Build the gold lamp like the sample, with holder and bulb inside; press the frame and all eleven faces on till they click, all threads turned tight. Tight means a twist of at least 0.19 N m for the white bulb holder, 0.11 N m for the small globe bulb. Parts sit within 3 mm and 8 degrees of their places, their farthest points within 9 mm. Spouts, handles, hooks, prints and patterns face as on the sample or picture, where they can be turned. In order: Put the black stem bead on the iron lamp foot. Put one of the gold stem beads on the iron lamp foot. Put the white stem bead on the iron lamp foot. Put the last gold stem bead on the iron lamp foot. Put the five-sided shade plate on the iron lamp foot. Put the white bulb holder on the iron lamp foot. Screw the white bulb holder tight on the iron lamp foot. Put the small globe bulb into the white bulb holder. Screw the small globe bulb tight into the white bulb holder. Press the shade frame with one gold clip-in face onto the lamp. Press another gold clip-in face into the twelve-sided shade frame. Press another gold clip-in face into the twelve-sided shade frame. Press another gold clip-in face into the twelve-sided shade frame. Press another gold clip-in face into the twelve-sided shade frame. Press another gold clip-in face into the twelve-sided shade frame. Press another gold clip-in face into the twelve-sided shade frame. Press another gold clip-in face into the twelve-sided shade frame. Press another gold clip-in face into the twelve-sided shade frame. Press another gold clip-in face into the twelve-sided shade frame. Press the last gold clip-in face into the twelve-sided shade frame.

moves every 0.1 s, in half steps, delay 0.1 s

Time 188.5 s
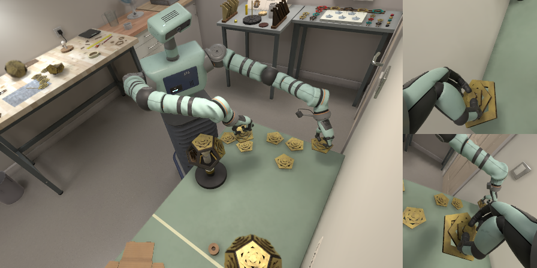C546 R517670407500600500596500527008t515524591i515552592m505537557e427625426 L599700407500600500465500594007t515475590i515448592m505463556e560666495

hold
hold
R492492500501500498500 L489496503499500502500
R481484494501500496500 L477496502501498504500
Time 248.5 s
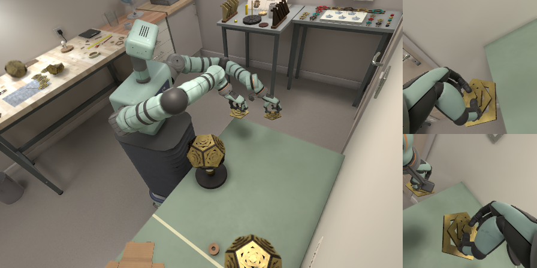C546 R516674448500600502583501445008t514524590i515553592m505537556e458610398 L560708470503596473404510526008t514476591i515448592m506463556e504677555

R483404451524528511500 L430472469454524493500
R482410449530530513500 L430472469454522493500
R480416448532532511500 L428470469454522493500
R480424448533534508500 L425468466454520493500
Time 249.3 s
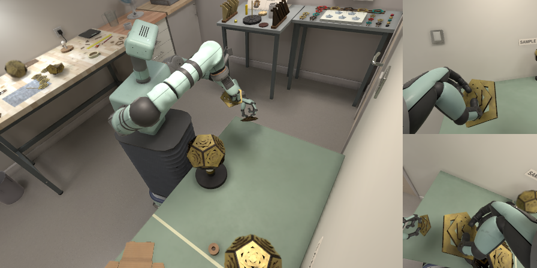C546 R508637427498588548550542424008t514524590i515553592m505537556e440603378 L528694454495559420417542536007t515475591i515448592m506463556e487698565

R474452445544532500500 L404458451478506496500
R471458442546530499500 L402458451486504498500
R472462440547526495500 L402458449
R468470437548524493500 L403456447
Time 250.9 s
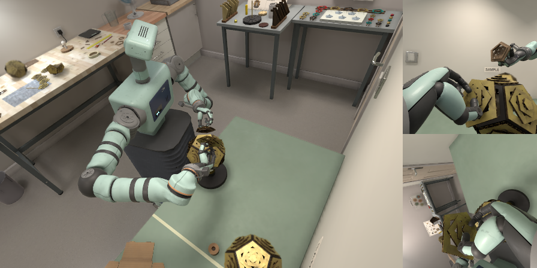C546 R484647374518468593537590524008t514524590i515553592m505537556e393640344 L478674425493545411420551532007t515475591i515448592m506463556e472720523

R476606476516484501500
R476608483510488501500e523550500
R477610487
R476610495500498500500
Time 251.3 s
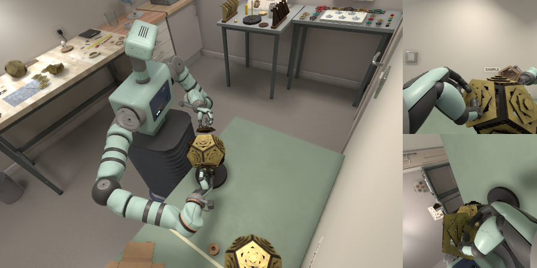C546 R478671368508455589533586540008t514524590i515553592m505537556e398652344 L478674425493545411420551532007t515475591i515448592m506463556e472720523

R477608506
R482590526
R488564542
R493530540
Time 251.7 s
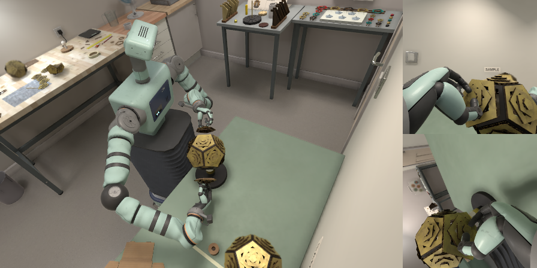C546 R474695369507454589532585541008t514524590i515553592m505537556e399663344 L478674425493545411420551532007t515475591i515448592m506463556e472720523

R497504530
hold
R498494506
hold
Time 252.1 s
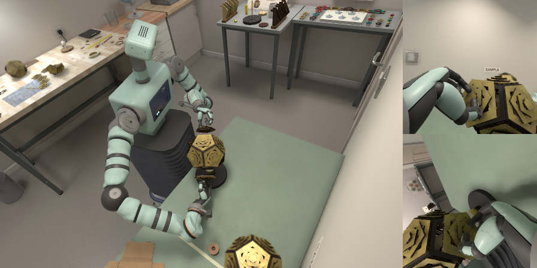C546 R473699375507455589532585541008t514524590i515553592m505537556e398665345 L478674425493545411420551532007t515475591i515448592m506463556e472720523

R499496502
hold
hold
R501496504 Lt499497498i501504498
R500496506 L500498506
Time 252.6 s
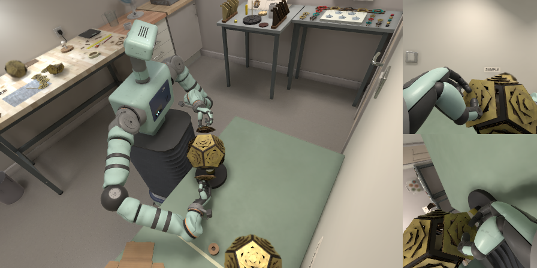C546 R473699375507455589532586541008t514524590i515553592m505537556e398664345 L478674425493545411420551532007t515475591i515448592m506463556e472720523

hold
hold
hold
R500494508 L499498496498500499500
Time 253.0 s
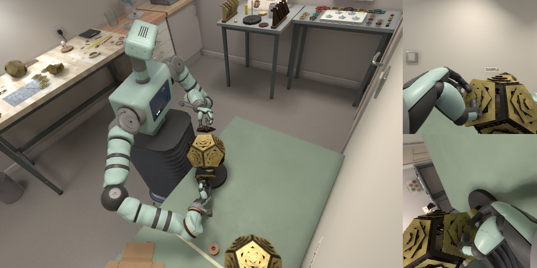C546 R473699375507455589532586541008t514524590i515553592m505537556e398664345 L478674425493545411420551532008t514476591i515448592m506463556e472720524

R501490517500502500500 L501500490498502501500
R502484523499504502500 L501504484494504505500
R502482528499506504500 L500506479494504505500e511494497
R501484525 L499504481497502503500e521488498
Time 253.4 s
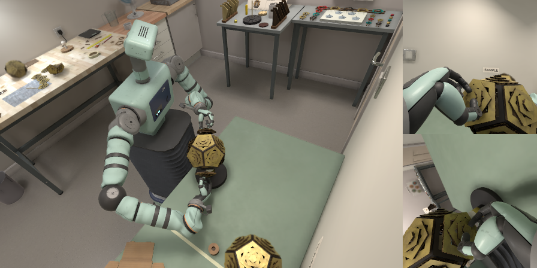C546 R474697379509455589532586540008t514524590i515553592m505537556e396663344 L478675422490542410420550532008t514476591i515448592m506463556e472720523

R501486519 L500504485498500501500e518490497
R501490517 L499504489498500501500e507496496
R499490516 L496502491
R500490515e504492499 L496502491
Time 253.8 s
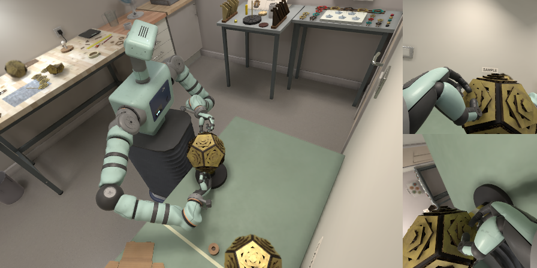C546 R474695383511455589532586539008t514524590i515553592m505537556e395662344 L478676418489541409419550532008t514476591i515448592m506463556e475718522

R500490515 L496504491
R500490515 L498504491e506496495
R499490516 L498504491e514492496
R501490517
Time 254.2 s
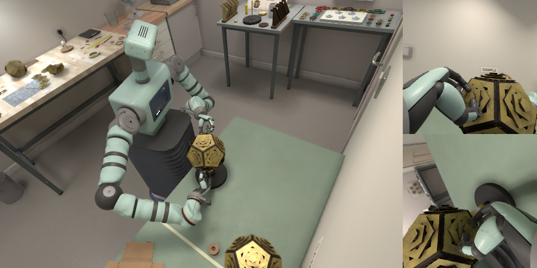C546 R474695384511456589532586539009t514525589i515554590m505537556e395660344 L478677417489540409419550532007t514475589i515448591m506463556e475718521

hold
hold
R500494508t500501500i500498500 L500500500t500498500i500502500
R499498502t500499500i500499500 L500496506t500501500i500501500
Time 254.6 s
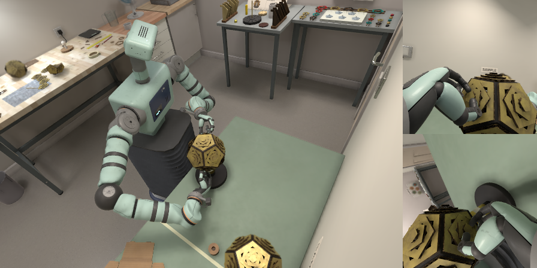C546 R474695384511456589532586539009t514525589i515554590m505537556e395660344 L478677417489540409419550532007t514475589i515448591m506463556e476717522

R500498500i500501500 L500496508i500499500
Rt500498500i500502500 L500496506t500502500i500498500
R498498501 Lt500502500i500497500
Rt500497500i500503500m500499502 L499496504i500497500m500500502
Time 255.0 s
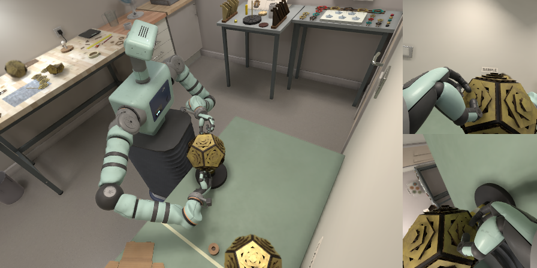C546 R474695383511455589532586539011t514523590i515555591m505537556e395661344 L478677418489541409419550532009t514477590i515446591m506463556e476717522

R497500495t499492501i499508501m500499504 L497492510t499507501i498492500m500500504
R498502487t498488501i498513500m500500505 L499486518t498512501i498487500m500500505
R496500472t498489502i498513502m500500504 L503468532t499511502i498487502
R491488458t499492501i499508501 L503444540t499509501i499491501m500500503e527482500
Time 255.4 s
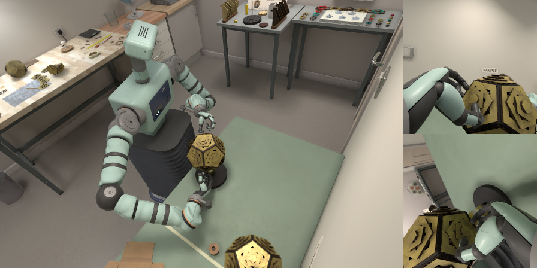C546 R474696380511455589532586539025t513514591i513565591m505537560e395661344 L478675420489541409419550532023t513485591i514436591m506463560e476717523

R490446455499500498500t500496501 L500416523t500505501e539466459
R489404457497500497500i500501500m500500501 L498398499e560440430
R491390458 L496414493e555438439
R497396462502500501500 L495446494e538452463
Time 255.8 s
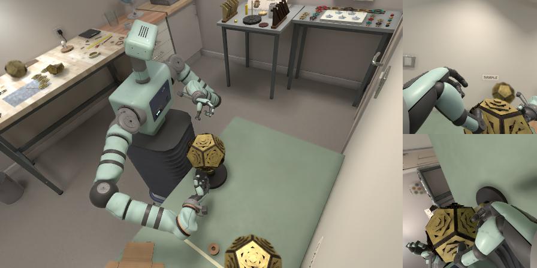C546 R472682370510457590533586538033t513508592i513570592m505537562e393655344 L479657423489541409419550532033t513492592i513430592m506463562e486709515

R501422469504500501500 L499472498e522474483
R502452478 Le507490496
R501476490502500501500 L499496504
hold
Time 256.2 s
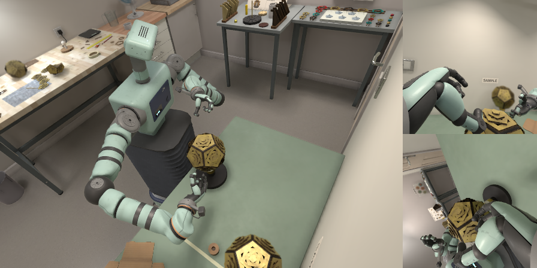C546 R472668363511456589532586539033t513508592i513570592m505537562e392648344 L479652422489541409419550532033t513492592i513430592m506463562e491703510

hold
hold
hold
hold
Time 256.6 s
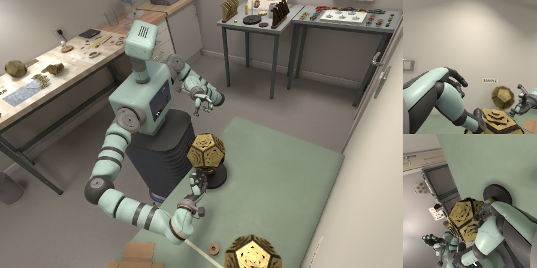C546 R472667363511455589532586540033t513508592i513570592m505537562e392648344 L478652422489541409419550532033t513492592i513430592m506463562e491703510

hold
hold
hold
hold
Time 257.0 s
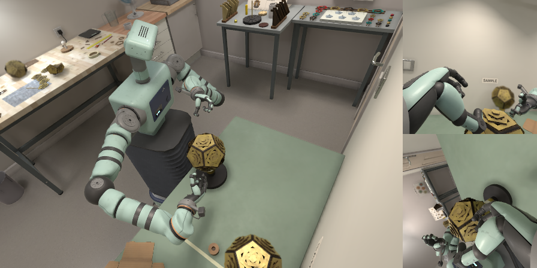C546 R472667363511455589532586540033t513508592i513570592m505537562e392648344 L478652422489541409419550532033t513492592i513430592m506463562e491703510

done
